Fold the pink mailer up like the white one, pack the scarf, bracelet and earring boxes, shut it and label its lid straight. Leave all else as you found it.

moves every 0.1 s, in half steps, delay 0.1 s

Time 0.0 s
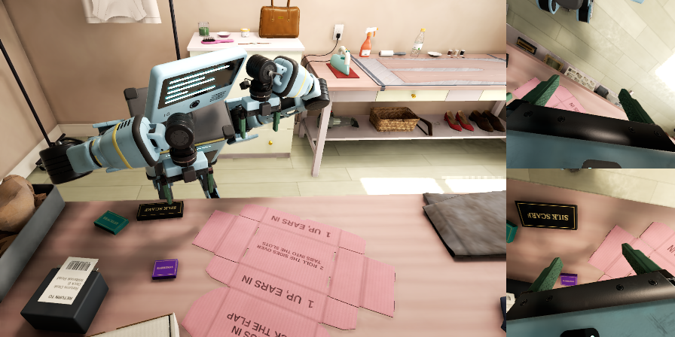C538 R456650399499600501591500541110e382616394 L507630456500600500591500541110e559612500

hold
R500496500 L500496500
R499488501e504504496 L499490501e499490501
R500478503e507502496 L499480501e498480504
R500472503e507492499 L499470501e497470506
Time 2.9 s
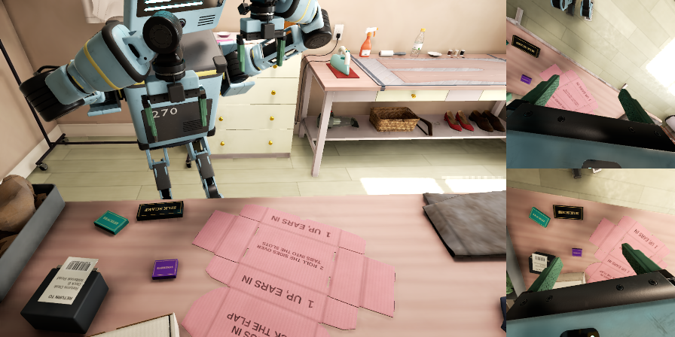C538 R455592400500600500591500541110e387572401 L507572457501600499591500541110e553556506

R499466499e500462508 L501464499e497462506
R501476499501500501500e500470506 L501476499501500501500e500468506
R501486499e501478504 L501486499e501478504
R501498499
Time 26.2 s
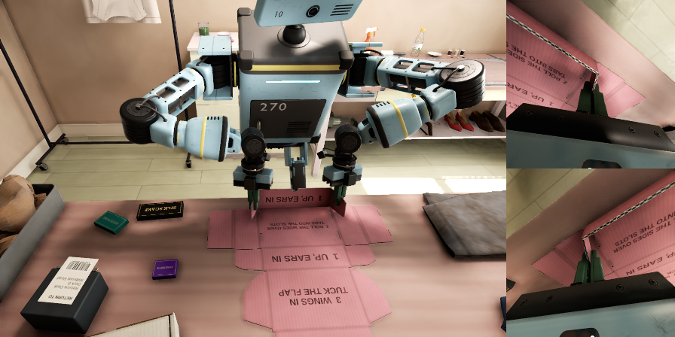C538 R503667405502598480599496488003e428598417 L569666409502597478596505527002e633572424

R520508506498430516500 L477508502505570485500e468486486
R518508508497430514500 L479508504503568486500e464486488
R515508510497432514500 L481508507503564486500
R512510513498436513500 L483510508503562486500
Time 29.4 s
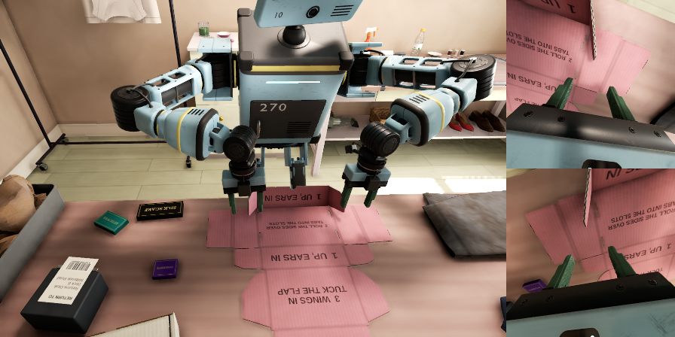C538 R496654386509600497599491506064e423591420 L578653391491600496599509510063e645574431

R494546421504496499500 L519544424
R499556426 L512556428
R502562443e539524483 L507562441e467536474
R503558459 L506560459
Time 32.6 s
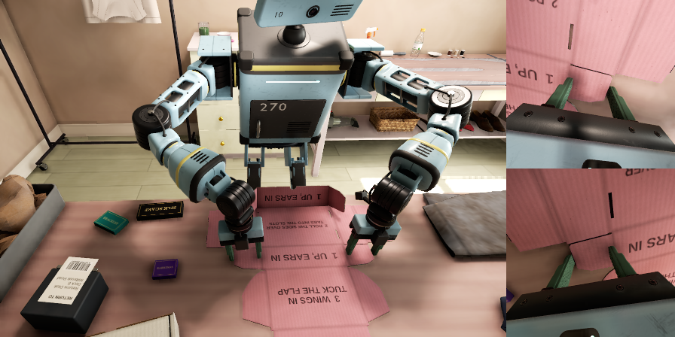C538 R497676367509600501599491506065e435602414 L578676371491600500599509506065e632589422

R511496500 L490498501
R511490500 L492492500
R511484500 L492484500
R510480502 L490480501
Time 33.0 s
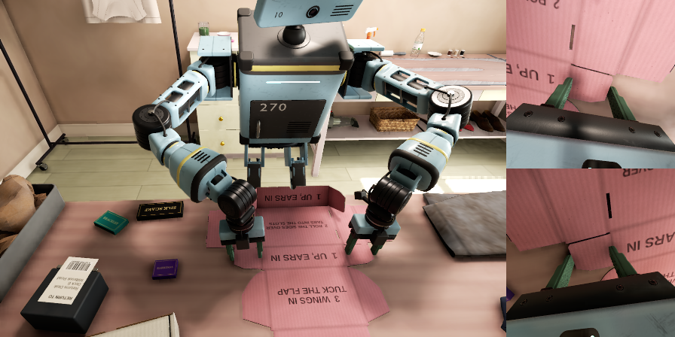C538 R497675367509600501599491505066e435601414 L578674371491600500599509506066e632588422

R513476502 L489478500
R514474500 L486474500
R517470501 L483470499
R521468502 L479468501
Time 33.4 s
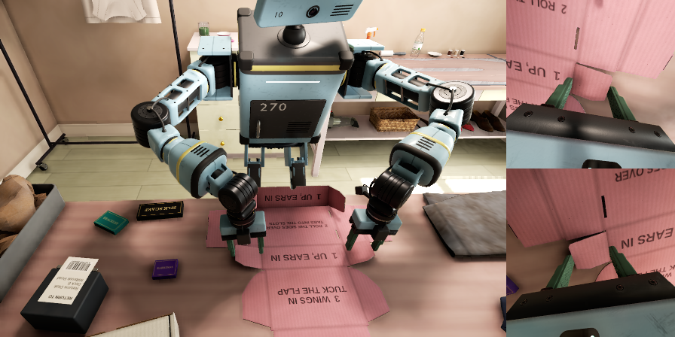C538 R498669367509600501599491505065e435598414 L577669371491600500599509506065e632585422

R527470502 L472470499
R532472502502500496496 L468472498498500504496
R538478503502500493500 L463480499500500508500
R542488504500498489494 L459488497500502514500
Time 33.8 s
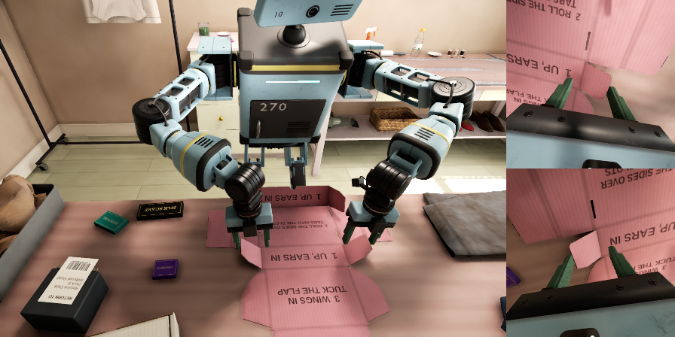C538 R503662368510600501599490505064e437595413 L573662370491600499599509506064e630582421

R542498504501498483500 L456496497499502517494
R544506503502498479494 L453504497499500520491
R544514503504500477500 L453514497499500523500e503518500
R541522503504500477495 L459524497501502524494e501520499
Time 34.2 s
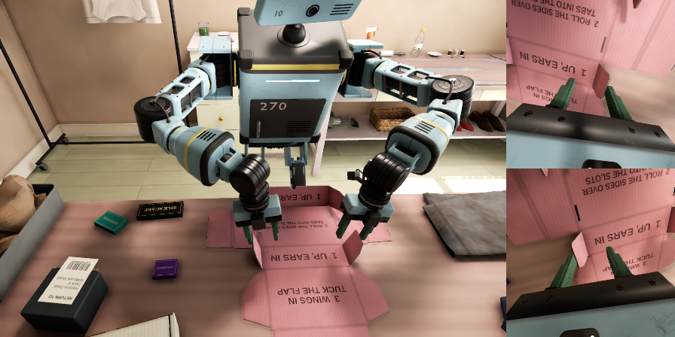C538 R510657368520598500598480506056e438596412 L565657370481598498598519506056e630582421

R539530504504500477500 L462532497501502524500e506530500
R534536504503498480500 L465538498501500521500e506538500
R528542504503498483500 L473544498501500518500
R521548502505500485500 L482548498501500516500
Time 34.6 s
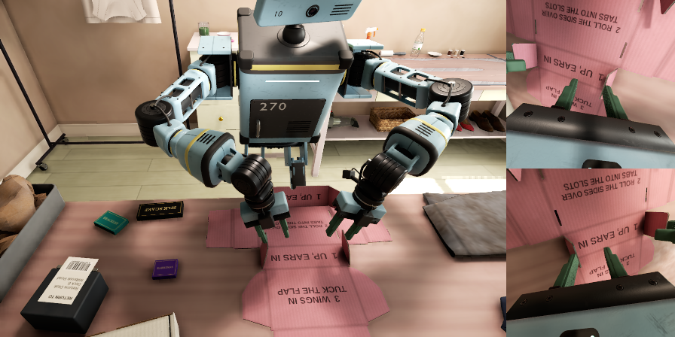C538 R518657368533594501594467506047e439599412 L556657369467594497594533505046e629585421

R514550500505500487500 L490550498501500513500
R520518498499500484493 L480516494497500514494
R514504503498500489500 L486504502497500511500
R508506503499500493500 L490506504498500507500
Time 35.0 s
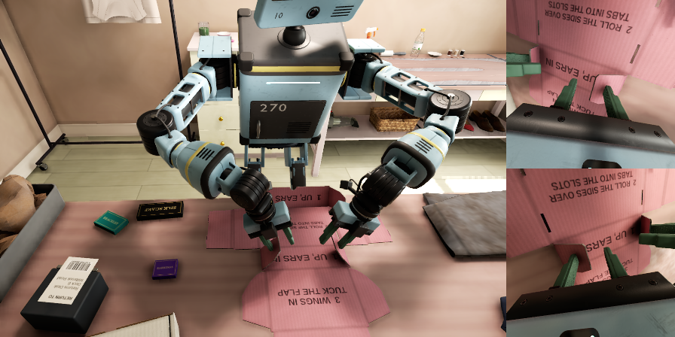C538 R521664369541591502591459505045e438605413 L554664369459591497591541505045e630591421

hold
R499502499 L501502499
R484488498501500507500 L514488500500500494500
R469474499500500514506 L530474502502500487505
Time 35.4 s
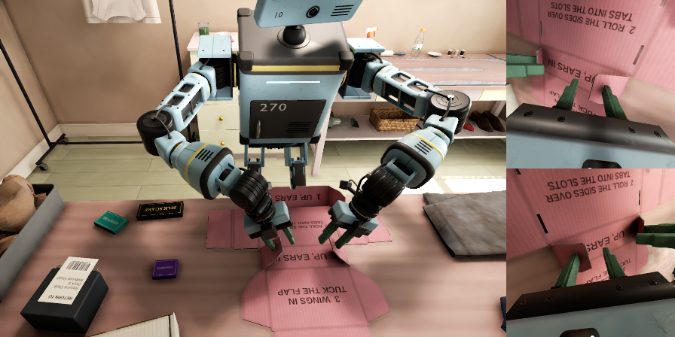C538 R520664369540592502591460505045e438604414 L555663369460592497591540505045e631591422

R449458498498500521500 L551458504502500479500
R431450499499500525510e482448501 L569450506502500473508
R419456505499500525500e470450509 L580456512501502475500
R412472511499500523507e458464517 L587472520501500477507
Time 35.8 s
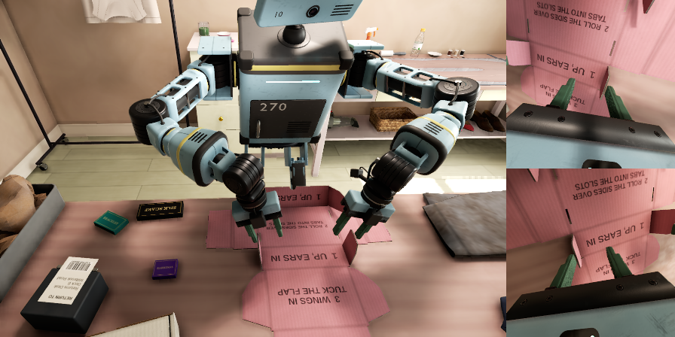C538 R506654369524597501597476506057e433594415 L569653371476597498597524505056e635580424

R410488518501500521500 L587488528502500479500
R414496523499500520500 L581496534502500482500
R425510534500500514500 L569510545502500487500e541484532
R436524546 L558524553502500493500e546494537
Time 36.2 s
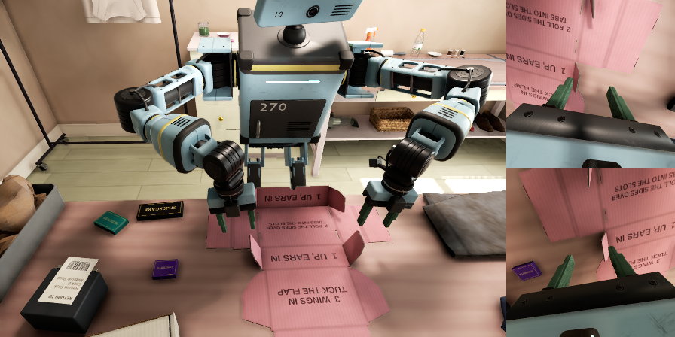C538 R488653374511599500599489506064e422591420 L586652378489599499599511506063e645576431

R446538556 L548536562
R451544562501500501500 L540544569501500499500
R457546562 L536546570
R459550558500500503500 L533548565501500499500
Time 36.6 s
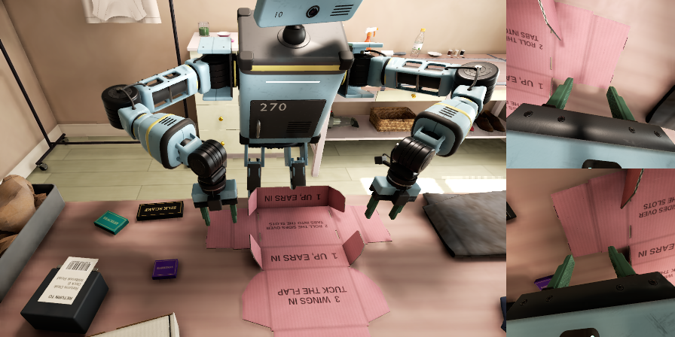C538 R477662387510600501599490506064e410594430 L596661393490600499599510506063e656579441

R469550543 L524550546
R482548525e484510518 L515548527
R494540511 L508540512
R499528501 L503528503
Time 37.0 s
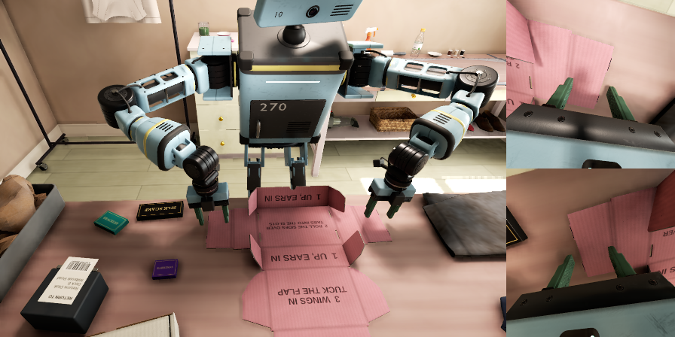C538 R472672394509600500599491506064e406597435 L600671400491600500599509506063e659584444

R500516500 L500516500
L499506499
R500502500
hold
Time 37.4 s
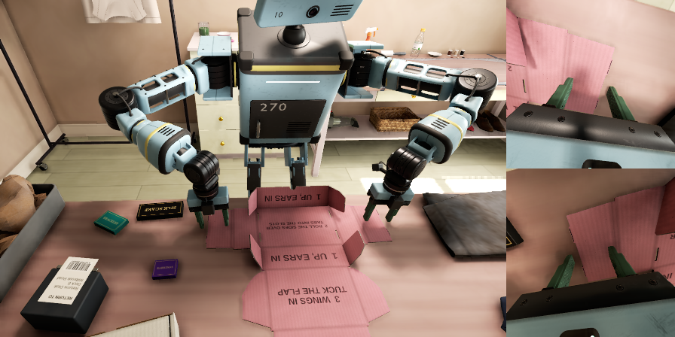C538 R472674394509600501599491506064e407598435 L600673400491600500599509506063e659585444

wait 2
R501504499 L499506499
R502514496 L499514496
R500518494 L500516494
R502512496 L499510496
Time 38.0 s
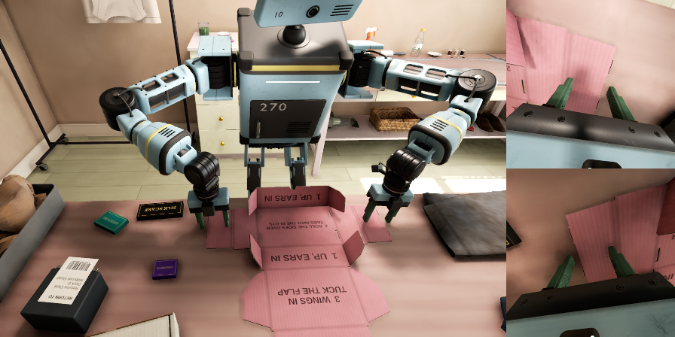C538 R473676393509600501599491506064e407599434 L599675399491600500599509506063e658586443

R501506499 L499506499
R500506500
R503504500 L497504500
R508504500 L492504500500500500500
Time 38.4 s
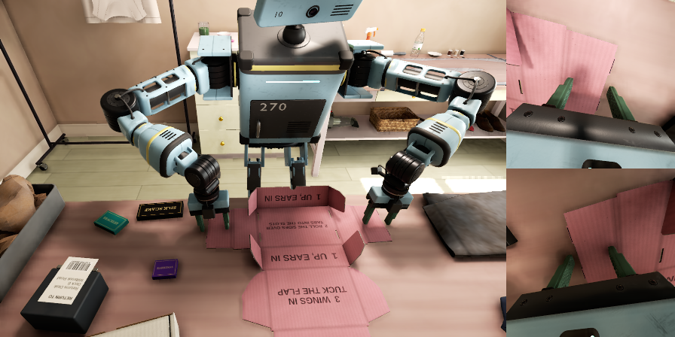C538 R473676393508600500600492506064e408599433 L599676399491600499599509506063e658586442

R511504500 L489504500
hold
hold
hold
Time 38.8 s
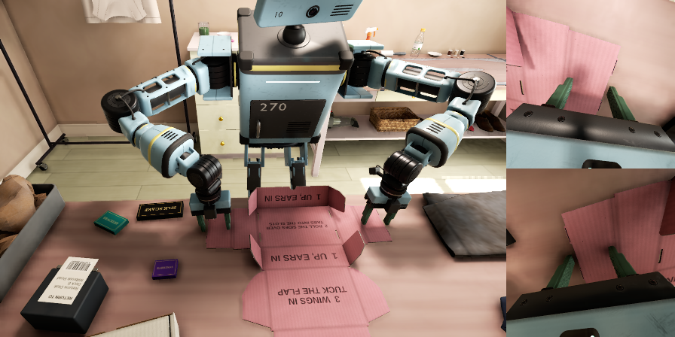C538 R473676393507600500600493506065e408599433 L598676399492600499600508506064e657586441

R511502500 L490502501
R516500502 L486502500
R516500502 L486502500
R513500502 L486502500
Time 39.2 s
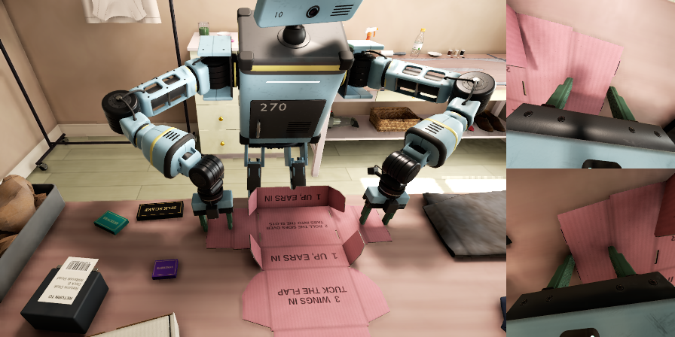C538 R475676393507600500600493506065e409599432 L597676399493600499600507506065e656586440

hold
L489500500
R508494500 L489494500
R510488502 L489488500
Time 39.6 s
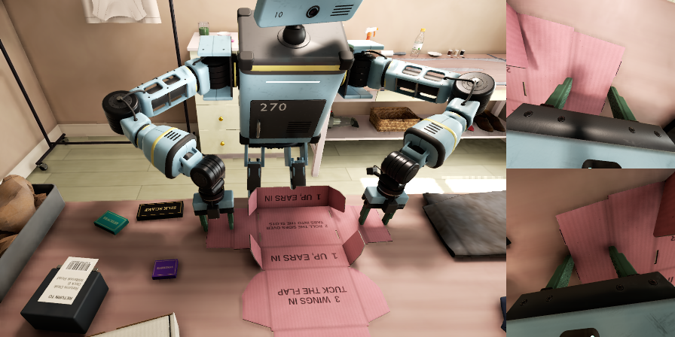C538 R475676393507600501600493506066e409599432 L596676399493600500600507506066e656586440

R513478502 L489480500
R513474502 L486474500
R516470502500498494507 L483470499
R518472502 L480472499500500506507
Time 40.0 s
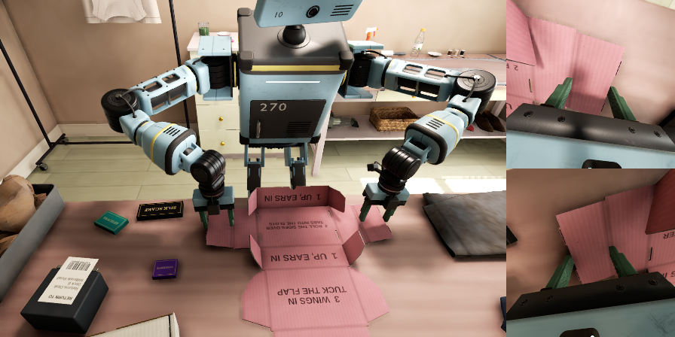C538 R476671393507600501600493506066e409597432 L596670399493600500600507506066e656584441

R520476501 L480476499
R520482501 L480480499
R517488501 L483488499
R514494500 L486496500
